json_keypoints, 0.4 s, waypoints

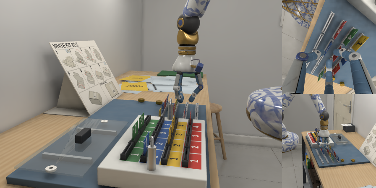R 414 -116 86, 0 1 -100, 100 1 0, 28, tips 0 -22 146, 19 11 146, -19 11 147. Base. Camera 360 818 298, 21 -95 -21, -97 -22 2
{"arm": {"points": [413.9, -118.0, 205.6, 389.9, -116.5, 85.6, 437.7, -116.2, 85.6], "thumb": [0.0, -21.6, 146.5], "index": [19.0, 11.1, 146.2], "middle": [-18.9, 11.3, 146.7]}, "base": [0.0, 0.0, 0.000]}

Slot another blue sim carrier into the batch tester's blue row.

{"arm": {"points": [412.6, -119.0, 196.8, 388.7, -118.0, 76.8, 436.8, -117.8, 76.8], "index": [19.3, 11.6, 146.2], "middle": [-19.2, 11.3, 145.9]}, "base": [-0.1, 0.1, 0.000]}
